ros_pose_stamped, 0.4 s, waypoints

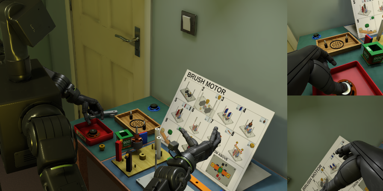R 505 -220 250, 42 89 16, 90 -43 1, 81, tips 13 -10 103, 18 89 104, 3 90 105, -11 90 102, -24 88 86. L 356 281 65, 9 -53 -84, -98 -18 0, 30, tips 13 -10 104, 13 -68 105, 6 -36 62, -8 -34 55, -18 -33 50. Base. Camera -98 -1059 884, 40 80 -45, 90 -45 0
right_pose: {position: {x: 0.5048, y: -0.2201, z: 0.2499}, orientation: {x: -0.545, y: -0.347, z: -0.647, w: 0.404}}
right_gripper: {position: 0.0806}
right_thumb: {thumb_x: 0.0125, thumb_y: -0.0104, thumb_z: 0.1033}
right_index: {index_x: 0.0178, index_y: 0.0890, index_z: 0.1043}
right_middle: {middle_x: 0.0033, middle_y: 0.0896, middle_z: 0.1053}
right_ring: {ring_x: -0.0106, ring_y: 0.0899, ring_z: 0.1022}
right_little: {little_x: -0.0236, little_y: 0.0879, little_z: 0.0858}
left_pose: {position: {x: 0.3556, y: 0.2809, z: 0.0651}, orientation: {x: 0.736, y: -0.616, z: 0.214, w: 0.182}}
left_gripper: {position: 0.0299}
left_thumb: {thumb_x: 0.0126, thumb_y: -0.0098, thumb_z: 0.1043}
left_index: {index_x: 0.0128, index_y: -0.0684, index_z: 0.1052}
left_middle: {middle_x: 0.0055, middle_y: -0.0362, middle_z: 0.0625}
left_ring: {ring_x: -0.0080, ring_y: -0.0337, ring_z: 0.0552}
left_little: {little_x: -0.0176, little_y: -0.0327, little_z: 0.0500}
base: {forward: 0.0000, left: 0.0000, turn_left: 0.000}

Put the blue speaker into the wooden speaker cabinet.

right_pose: {position: {x: 0.5056, y: -0.2199, z: 0.2496}, orientation: {x: -0.546, y: -0.348, z: -0.646, w: 0.404}}
left_pose: {position: {x: 0.5252, y: 0.3287, z: 0.0793}, orientation: {x: 0.826, y: -0.483, z: 0.250, w: 0.149}}
left_gripper: {position: 0.0301}
left_thumb: {thumb_x: 0.0132, thumb_y: -0.0095, thumb_z: 0.1043}
left_index: {index_x: 0.0133, index_y: -0.0683, index_z: 0.1052}
left_middle: {middle_x: 0.0055, middle_y: -0.0362, middle_z: 0.0626}
left_ring: {ring_x: -0.0080, ring_y: -0.0337, ring_z: 0.0545}
left_little: {little_x: -0.0174, little_y: -0.0327, little_z: 0.0501}
base: {forward: -0.0001, left: 0.0001, turn_left: 0.000}
